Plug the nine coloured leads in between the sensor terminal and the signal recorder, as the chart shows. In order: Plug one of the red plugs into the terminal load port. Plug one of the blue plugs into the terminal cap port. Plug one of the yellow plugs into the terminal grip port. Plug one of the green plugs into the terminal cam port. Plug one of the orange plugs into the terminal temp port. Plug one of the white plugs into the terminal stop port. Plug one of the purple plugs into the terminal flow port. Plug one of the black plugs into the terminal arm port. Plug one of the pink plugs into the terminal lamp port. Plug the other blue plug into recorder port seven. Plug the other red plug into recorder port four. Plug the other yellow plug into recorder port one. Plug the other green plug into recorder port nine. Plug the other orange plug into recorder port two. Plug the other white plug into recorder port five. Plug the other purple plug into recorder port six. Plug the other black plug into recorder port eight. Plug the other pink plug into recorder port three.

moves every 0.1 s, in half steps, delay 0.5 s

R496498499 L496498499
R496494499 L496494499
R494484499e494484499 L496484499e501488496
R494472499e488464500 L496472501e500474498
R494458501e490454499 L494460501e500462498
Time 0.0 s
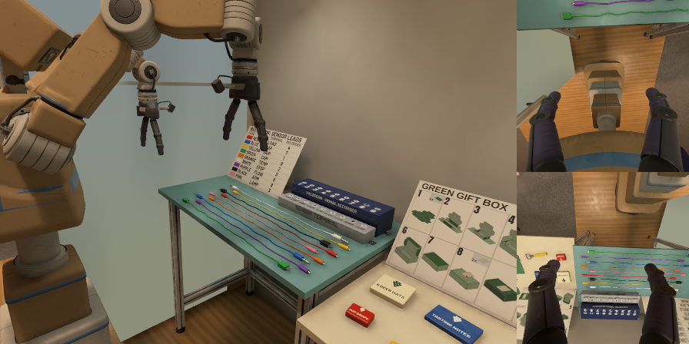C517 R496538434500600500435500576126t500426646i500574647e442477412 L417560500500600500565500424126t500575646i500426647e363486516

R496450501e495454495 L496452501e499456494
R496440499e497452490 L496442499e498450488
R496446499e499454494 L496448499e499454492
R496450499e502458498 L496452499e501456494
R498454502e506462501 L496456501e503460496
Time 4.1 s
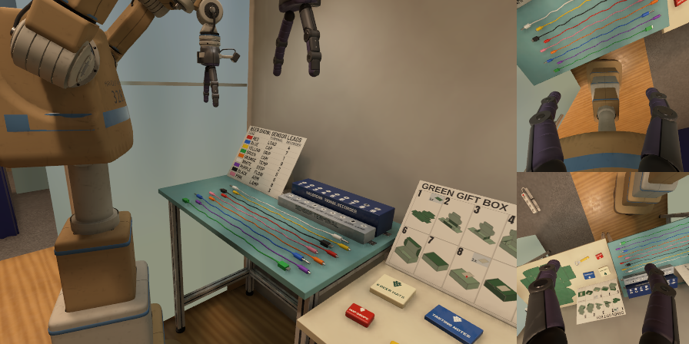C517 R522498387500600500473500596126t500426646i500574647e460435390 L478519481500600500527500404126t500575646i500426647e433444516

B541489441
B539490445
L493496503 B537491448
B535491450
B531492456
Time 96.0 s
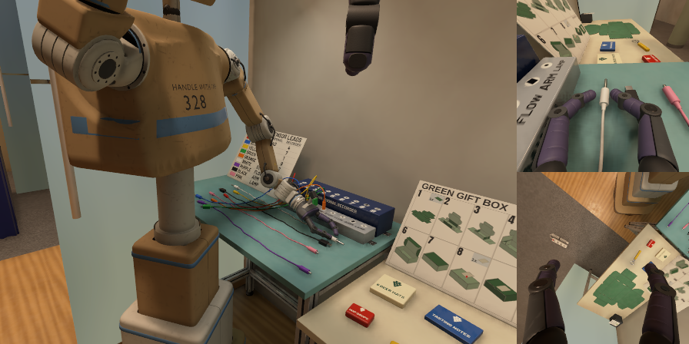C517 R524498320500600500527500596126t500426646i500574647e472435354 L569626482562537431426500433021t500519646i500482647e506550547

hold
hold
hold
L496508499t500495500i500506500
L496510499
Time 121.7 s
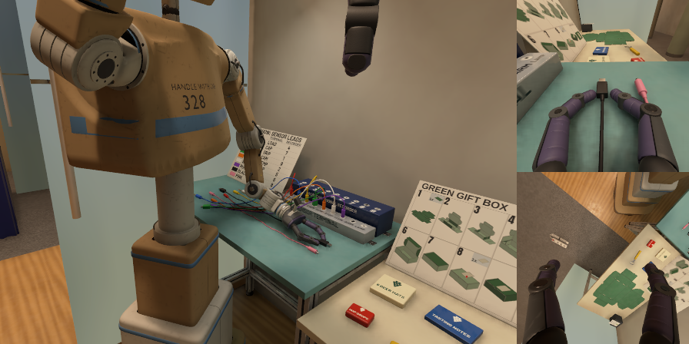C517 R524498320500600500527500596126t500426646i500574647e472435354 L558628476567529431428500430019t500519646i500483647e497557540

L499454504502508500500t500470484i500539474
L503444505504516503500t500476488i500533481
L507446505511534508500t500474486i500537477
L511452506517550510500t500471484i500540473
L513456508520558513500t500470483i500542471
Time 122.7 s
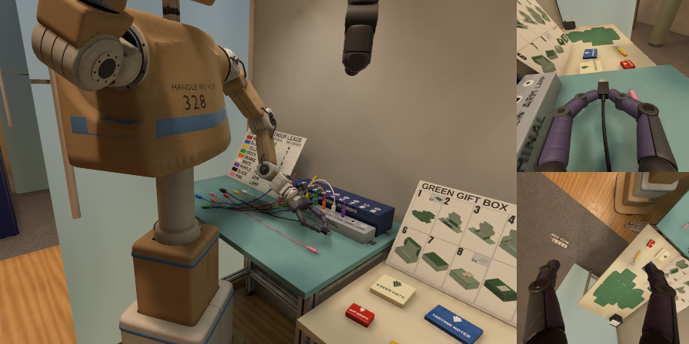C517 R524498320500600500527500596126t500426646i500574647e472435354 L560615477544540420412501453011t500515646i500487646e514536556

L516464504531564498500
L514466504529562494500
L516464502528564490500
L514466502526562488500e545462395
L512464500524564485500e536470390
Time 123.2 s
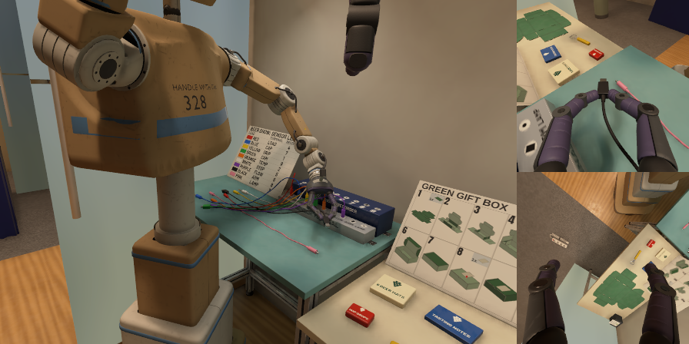C517 R524498320500600500527500596126t500426646i500574647e472435355 L562607479496561421400501507011t500515646i500487646e532517550

L508468499522562485500e526474391
L512468502521562481500e519472398
L512468504520562477500e513472413
L510472503516562476500e504474428
L509474505514564476500e503478440
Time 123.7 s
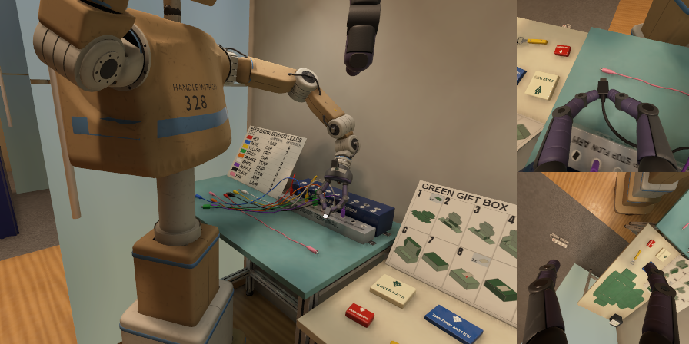C517 R524498320500600500527500596126t500426646i500574647e472434355 L566599481463580453423502564011t500515646i500487646e544505527

L509474507510564475500e497476463
L509476509506562475500e499478490
L513478510504562472500t500472485i500539474e499482506
L514480514500560474500t500475487i500536478e499478520
L516484516497560475500t500481491i500529485e500484530
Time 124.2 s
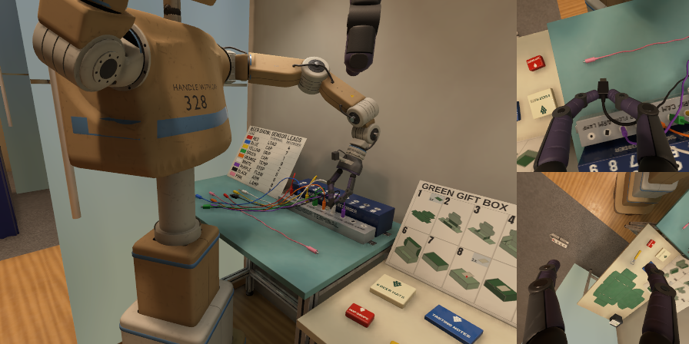C517 R524498320500600500527500596126t500426646i500574647e472434355 L570592483465593488469501595011t500515646i500487646e547496509

L518486517494560475500t500485493i500524488e496486540
L520490517490560474500t500481491i500528485e493484548
L521492519487560476500t500478489i500532482e491496561
L523492522485560478500t500475487i500535478
L527496524483560479500t500472485i500539475
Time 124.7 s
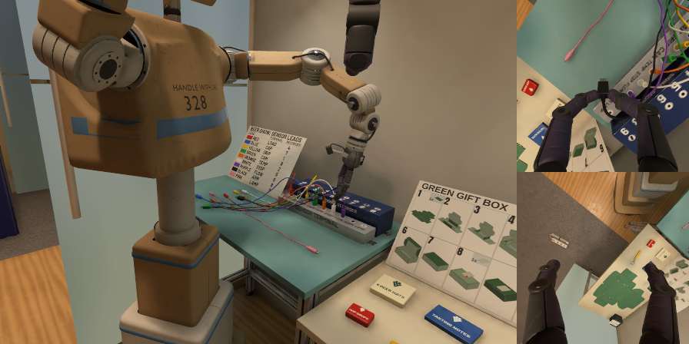C517 R524498320500600500527500596126t500426646i500574647e472434355 L575588486485599503521500598011t500515646i500487646e547490514

L529506524480560483500t500469482i500542471
L529514522478558485500e484528552
L527534522480550487500t500472485i500539475
L523554520485538492500t500470483i500542471
L516566512491520495500e503560490
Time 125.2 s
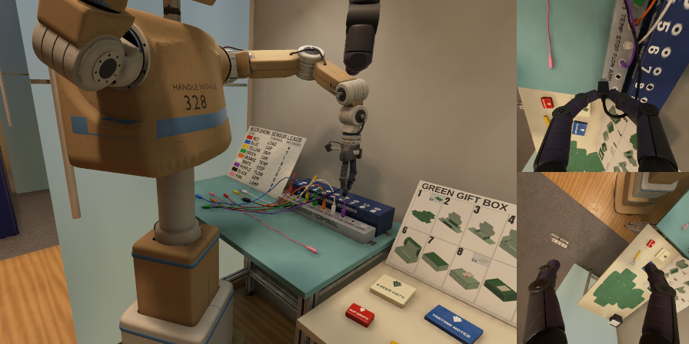C517 R524498320500600500527500596126t500426646i500574647e472434355 L583586491508599492574499567011t500515646i500487646e544488531

L507564505496506497500
L500552502
L496532499
L496514499t500472484i500539474
Lt500478489i500532482
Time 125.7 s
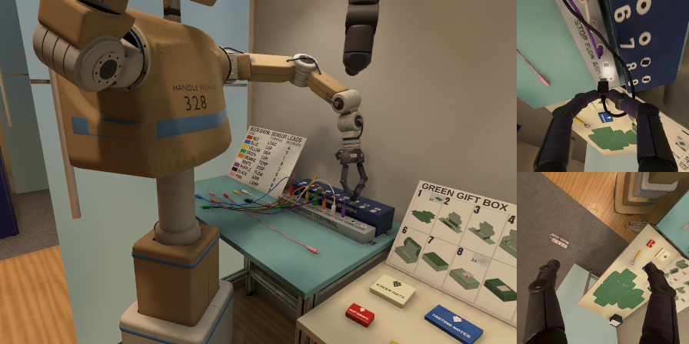C517 R524498320500600500527500596126t500426646i500574647e472435354 L590596496510596474594500535011t500515645i500487646e542499537

Lt500484493i500524488
L498496500t500486494i500521490
hold
L498500500500498502500i500522490
L498506500
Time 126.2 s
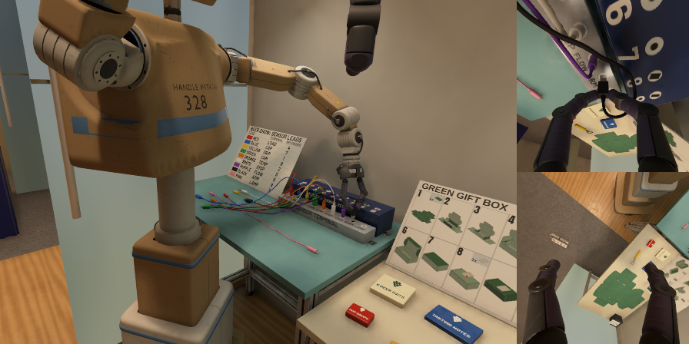C517 R524498320500600500527500596126t500426646i500574647e472434355 L590606496510596473594500534011t500515645i500487646e542505535

L498508500500498502500
L498506500
L498504502
L496504501
L496504499
L498504500
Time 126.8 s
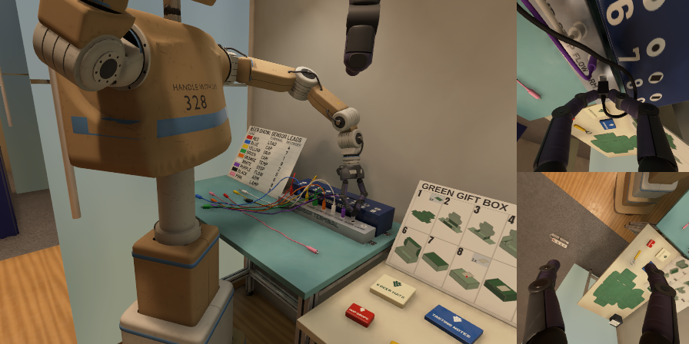C517 R524498320500600500527500596126t500426646i500574647e472435355 L591607496509596473594501535012t500515646i500487646e542506534

L498506502
L496506501t500482492i500526487
Lt500479490i500530483
Lt500476488i500534480
Lt500474486i500537477
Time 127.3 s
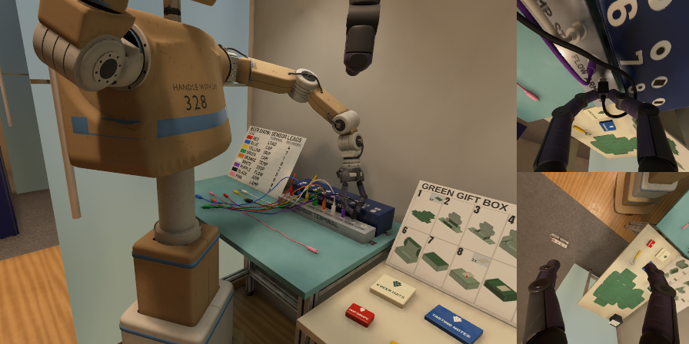C517 R524498320500600500527500596126t500426646i500574647e472434355 L591609496509596473594501535012t500515646i500487646e542508533

Lt500471484i500541473
Lt500470483i500542471
hold
L496502501
L496508501503500496500
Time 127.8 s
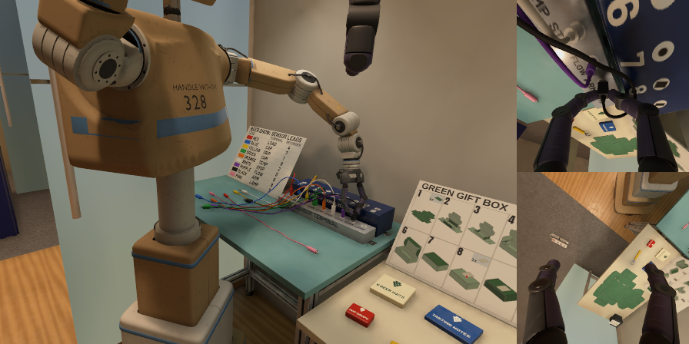C517 R524498320500600500527500596126t500426646i500574647e472435355 L591610496509596473594501535011t500515646i500487646e542508533

L494512501503500490500
L492512503504500488500
L493512503505500491500
L495514503
hold
L497510504500500498500
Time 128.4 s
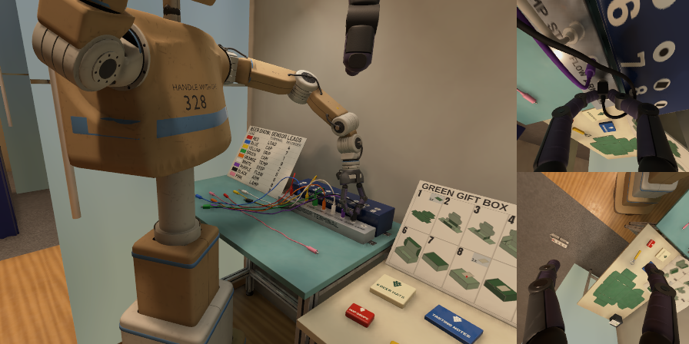C517 R524498320500600500527500596126t500426646i500574647e472435355 L591611496512596474594497535011t500514645i500487646e542508534

hold
L495512503
hold
L495512503
L497514504
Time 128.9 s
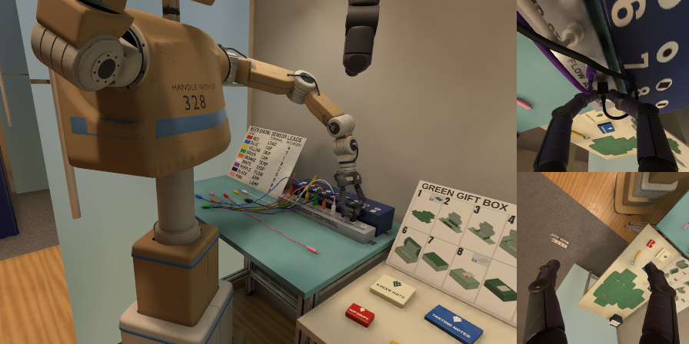C517 R524498320500600500527500596126t500426646i500574647e472435354 L590612496517595475593492535011t500515645i500487645e541509535

hold
hold
L495510503i500541473
L495508503t500478489i500532483
L495506503t500493497i500511496
L495502503t500504500i500495501
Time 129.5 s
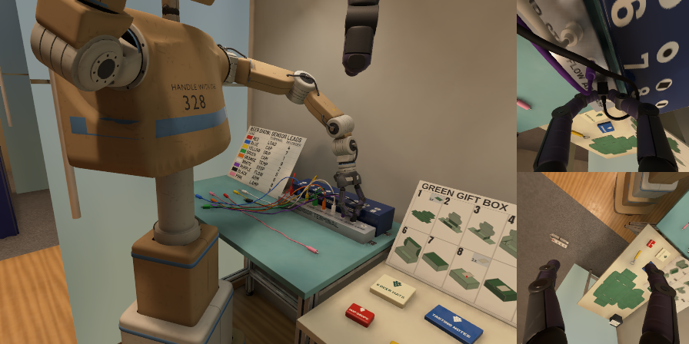C517 R524498320500600500527500596126t500426646i500574647e472435354 L591612496517595475593492535011t500515645i500488645e541509535

L493488507t500505501i500492502
L493470509i500492502
L486442510t500503501i500495501
L479426507502496502500t500501500i500499500
L476434501505472505500
